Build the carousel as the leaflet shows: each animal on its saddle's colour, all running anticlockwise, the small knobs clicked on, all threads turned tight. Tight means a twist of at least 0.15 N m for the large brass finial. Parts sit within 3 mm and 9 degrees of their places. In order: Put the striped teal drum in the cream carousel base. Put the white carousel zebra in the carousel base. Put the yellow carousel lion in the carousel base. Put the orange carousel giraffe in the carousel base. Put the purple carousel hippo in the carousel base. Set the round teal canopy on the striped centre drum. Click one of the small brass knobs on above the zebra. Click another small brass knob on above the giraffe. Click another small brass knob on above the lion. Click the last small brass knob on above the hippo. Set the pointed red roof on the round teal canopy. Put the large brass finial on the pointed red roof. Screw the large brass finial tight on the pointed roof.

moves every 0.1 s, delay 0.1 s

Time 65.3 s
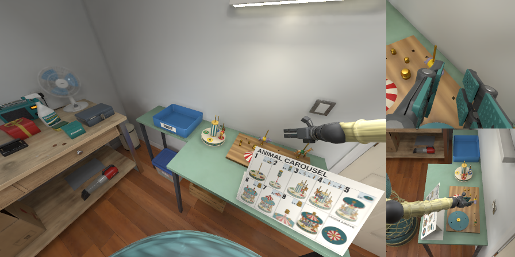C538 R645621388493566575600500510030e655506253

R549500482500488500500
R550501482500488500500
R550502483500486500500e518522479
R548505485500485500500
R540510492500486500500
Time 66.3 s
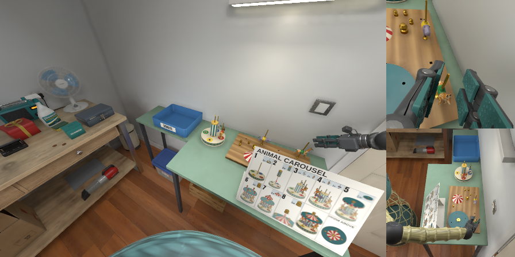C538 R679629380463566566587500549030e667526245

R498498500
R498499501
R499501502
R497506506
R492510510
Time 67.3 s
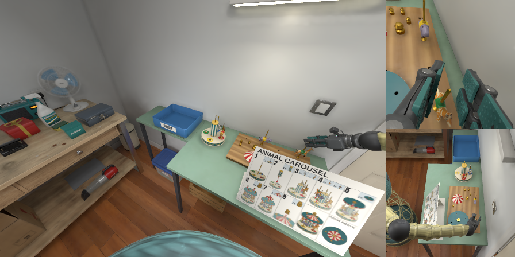C538 R675636388463566565587500550030e668531254

hold
R498499501
R498499501500500500470
R499499500
R500499499
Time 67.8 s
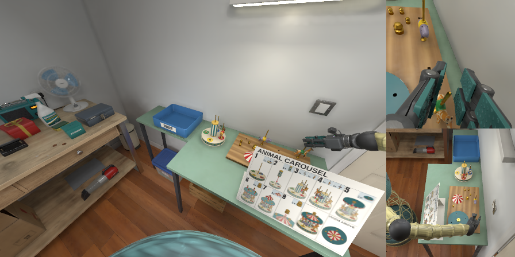C538 R674637388463566565587500550014e668531255

hold
hold
hold
R499493500
R499487501
R498481501500503500500
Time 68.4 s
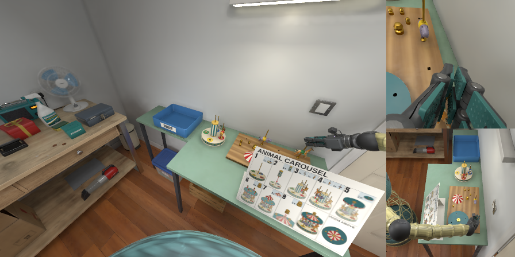C538 R674636388463566565587500549004e668531254

R494479501500506500500
R483475502500510500500
R472474503500514500500
R460476503500515499500
R453479504499514499500
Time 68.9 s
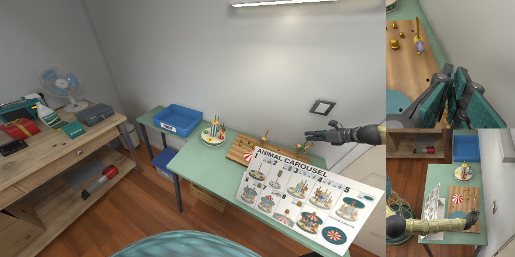C538 R668624390472565570593500536004e663519251

R449483505499513500500
R449487505500512500500
R449488506500511500500
R449489506500510501500
R448489507500509501500e475478519
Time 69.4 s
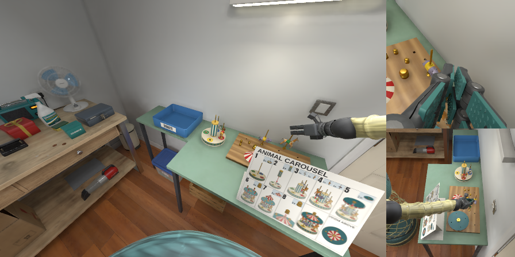C538 R642616392491566575599499513004e651503255

R448490507500509500500
R447489508500509500500
R447490507500509500500
R449490507500509500500
R448491508500509500500
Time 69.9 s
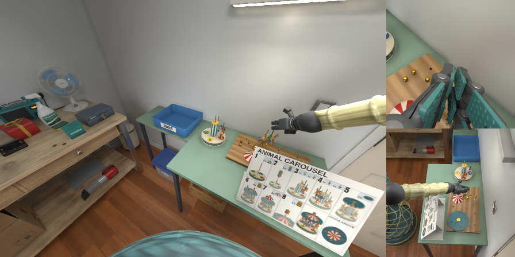C538 R615610397504566575600500495004e636491268

R449491509500508500500e452479528
R449490509500508500500e447479527
R449489510500509500500
R449490510500509500500
R449490511500509500500
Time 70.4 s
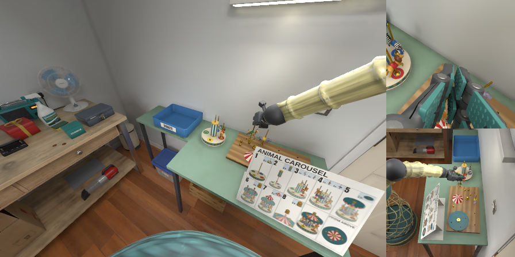C538 R588605402516566574598500479004e610480282

R450490513500509500500e434486521
R450490514500509499500
R450490515500509499500
R451491516500510500500
R453491519500510501500
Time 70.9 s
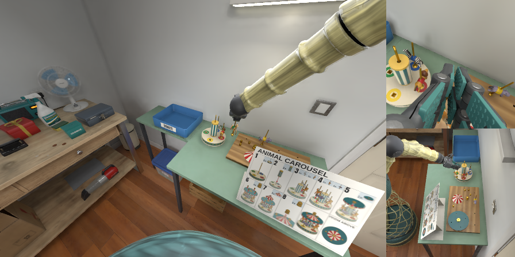C538 R561600409529565570593499462004e577474294

R454490522500511500500
R456490526500512500500e454512519
R459491530500512500500
R463492535501513500500
R471497541501514500500
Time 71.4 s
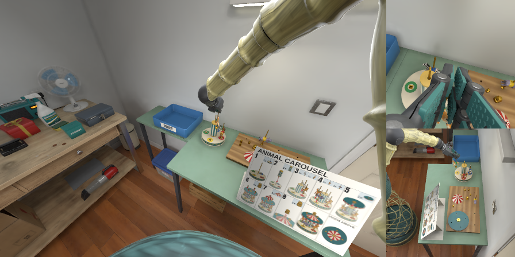C538 R537595423543566562582499443004e552479304

R477504544501515500500e486544542
R485517543501515500500e490552545
R493529540501514499500e486555541
R498539531501511499500e496558539
R500544521501509499500e510558535
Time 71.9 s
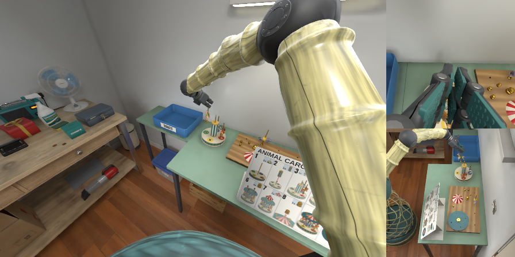C538 R526601445559566547563499423004e542504325

R504547513501507500500e516555530
R505545508501505500500e513546522
R502535503501503500500e505531514
R500523500
R500510500
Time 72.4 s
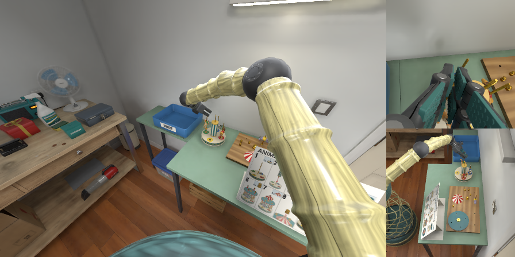C538 R527623451564565540553499415004e547529339

hold
R500500500500500500500
hold
hold
R501501500
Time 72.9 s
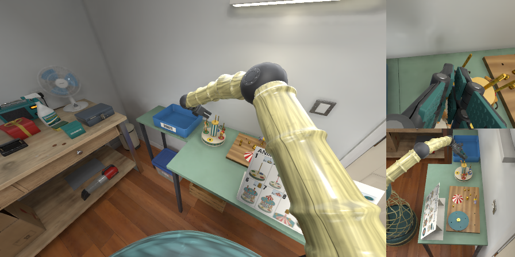C538 R527626452565565540553500415004e547531340

R502503500500500501500
R501504500
R500504500
R500505499
R500505499
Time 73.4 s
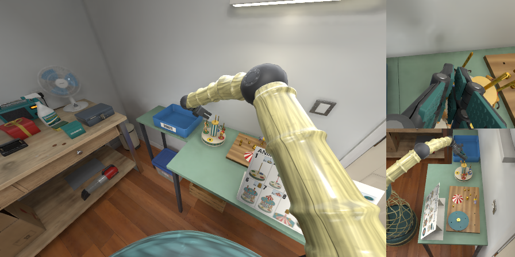C538 R527628452564566540553500415004e548532340

R500505500
R500505500
R500505500
R500504500
hold
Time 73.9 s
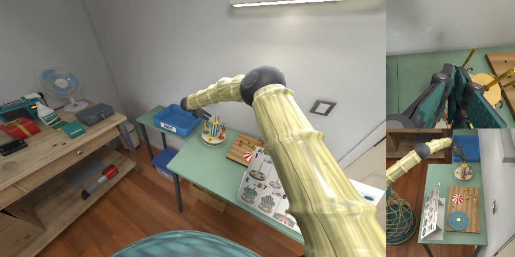C538 R528631452564566540553500415004e547534341

hold
hold
R499500500500500500516
hold
hold
hold
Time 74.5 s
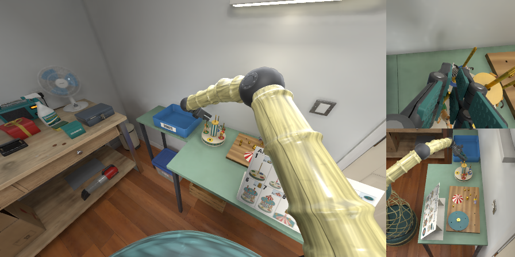C538 R527631452564566540553500415019e547534341

hold
hold
hold
R494494496
R487487491500500500508
R480477485500498500500
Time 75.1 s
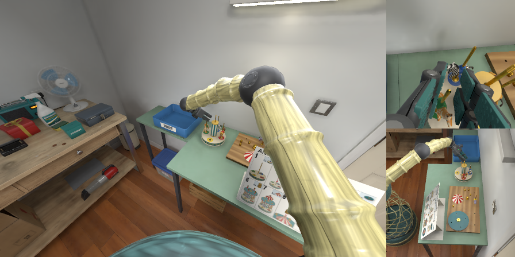C538 R526630451564566540553500415022e547533340

R479470479500495500500
R492470474500492499500
R510474472500490499500
R529483474500490500500
R541490477500491500500
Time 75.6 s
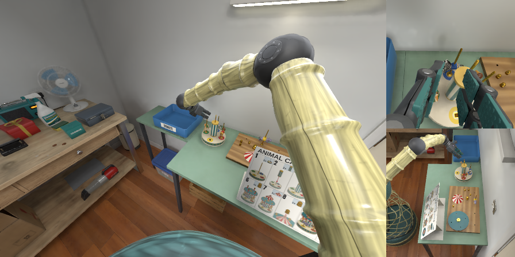C538 R523616439559564549564500423030e550516333

R548496480500491500500e540472480
R550499482500492499500
R551500482500492499500
R551500483500492500500
R551501483500493500500
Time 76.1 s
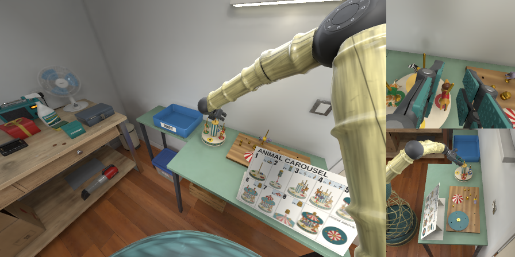C538 R548615428551563558575500434030e572501322

R550502482500493500500
R549502483500492499500
R550502483500492499500
R550504483500492500500e543495476
R550505484501492500500
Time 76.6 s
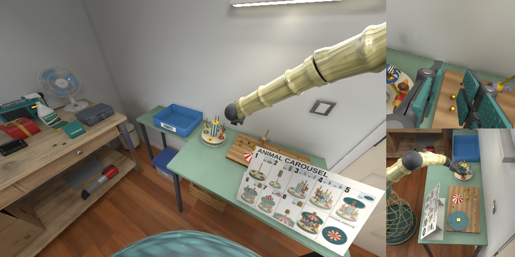C538 R575616418542563565584499446030e596496310

R549507483501493499500
R549510483500493499500
R549511484500493500500
R548513485501493500500e546514473
R547516487501492500500
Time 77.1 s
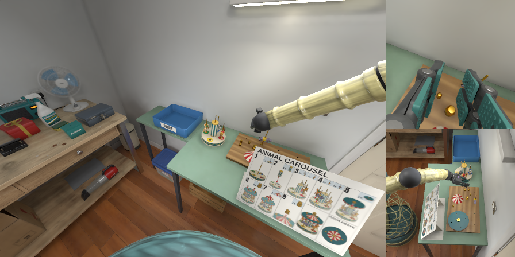C538 R604622408532562572592499460030e625500293

R546519490500492499500
R542522498500492500500
R536525505501493500500
R523520510501495500500
R511514512
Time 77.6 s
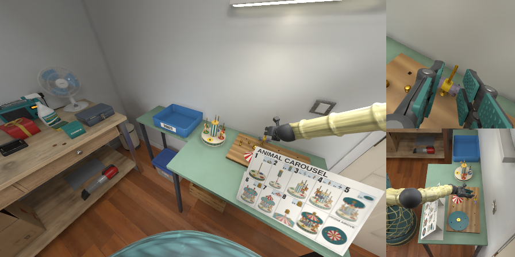C538 R624634408522561576596500472030e643514285

R502506508500499499500
hold
hold
hold
R501504506e498503506
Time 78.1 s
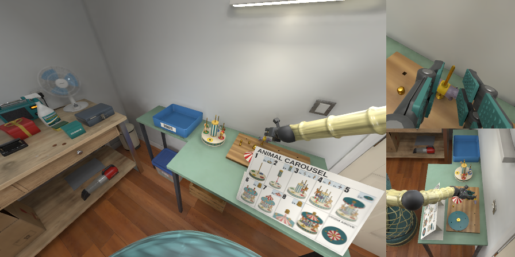C538 R625635410522561576596499473030e644516286

R501509513e496507512
R502513517e496512515
R504513517e497513513
R506510512e499511509
R503506508e500507506
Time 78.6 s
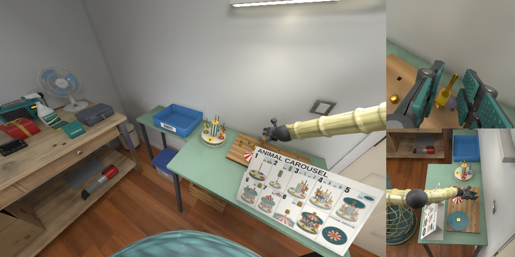C538 R627641417522561576596499473030e642521293

Re500503503
R498500502
hold
R500499500500500500470
R501500499
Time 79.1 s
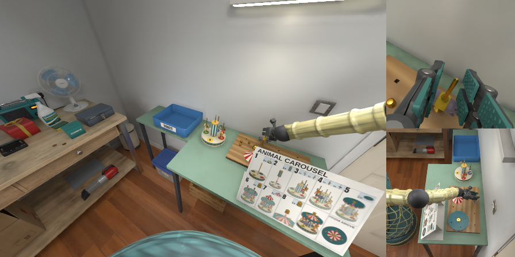C538 R628642418522561576596499473030e642522294

hold
hold
hold
hold
R499493500
R499486500
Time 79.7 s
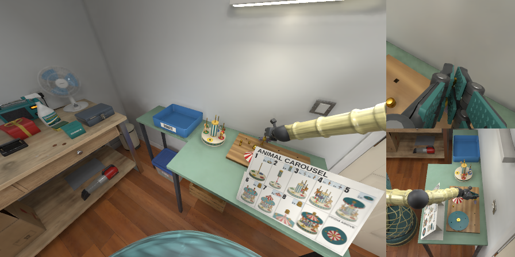C538 R628642418522561576596499473005e642522294

R497477500
R492472499500500500500e488476495
R478469496e482470496
R464469493500499500500e478469497
R453474491e475472501
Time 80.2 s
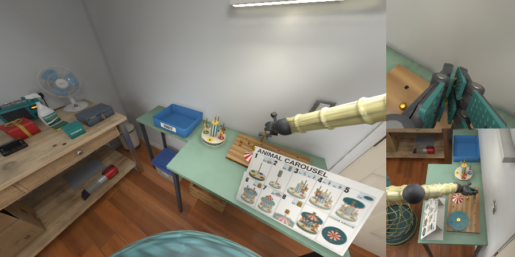C538 R621629417521561576596499474005e637512291

R449481490e475477505
R448487490e475482508
R447491491e475485510
R446494491500499500500e475488511
R446495491e473489513
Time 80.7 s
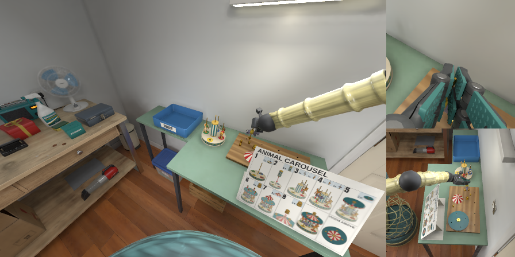C538 R591620412521561576597499474005e622499295

R446497493500499500500e471491515
R445498496e469493518
R445500501e466496520
R446501506500499501500e463498522
R447503511
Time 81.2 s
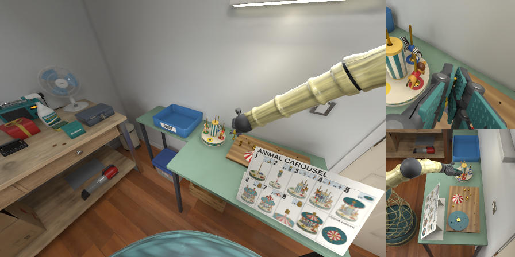C538 R565619411520561577597499475005e608496303

R448503516500499500500
R451505522
R453509526500499500500e461512525
R459516526e465518526
R466521523500499500500e472522525
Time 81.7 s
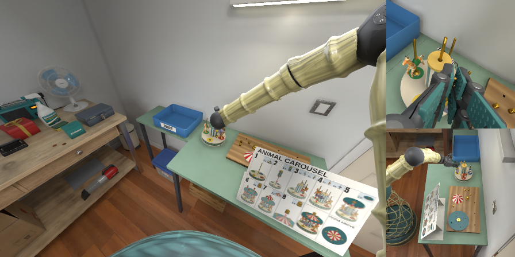C538 R539623422519561577597499476005e587499316

R480523515e485521519
R491521507e494518513
R499511501501499501500e501510506
R501503499
hold
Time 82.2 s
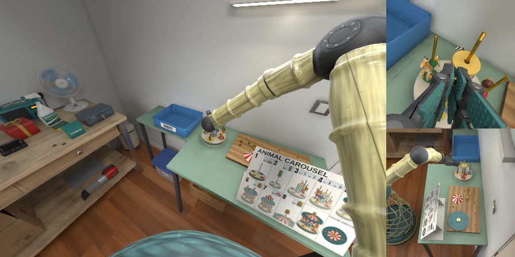C538 R531632428518561577597500478005e579509326

hold
R501500500
hold
R501499500
R501500500
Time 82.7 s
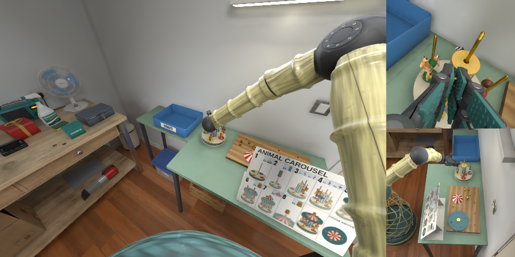C538 R532632428518561577597500478005e579509325

R501500500
hold
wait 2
R500501499
R499503499
R499504499
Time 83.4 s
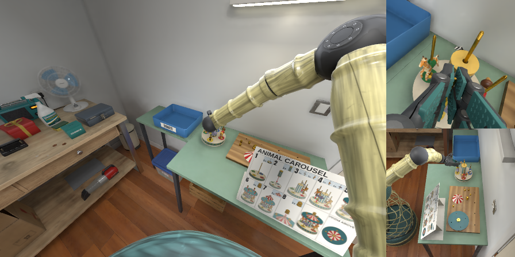C538 R532633428518561577597500478005e579509325

R499504499
R500505500
R500505500
R500505500
R500504500
